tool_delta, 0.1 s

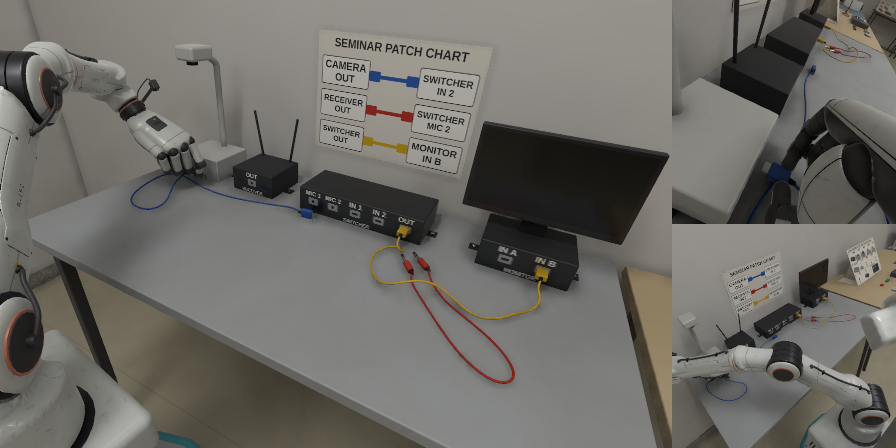R -387 445 971, 12 97 22, 89 -1 -46, 5, tips 24 48 154, 25 86 156, 9 64 89, -14 61 79, -31 59 72. Base. Camera 467, 3 51 86, 100 -6 0

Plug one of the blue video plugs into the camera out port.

R500500500500500500495t501504499i501496498m500500501r500500500l501501500 B500500500
